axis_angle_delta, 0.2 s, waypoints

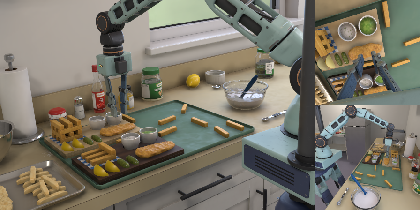R 578 262 97, 0 0 -100, 9 -100 0, 26. Base. Camera -625 803 541, 82 -47 -32, -51 -86 -6

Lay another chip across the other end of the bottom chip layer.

position: 4.3 -3.3 0.0; rotation: 0.04 -0.99 -0.13 0.3
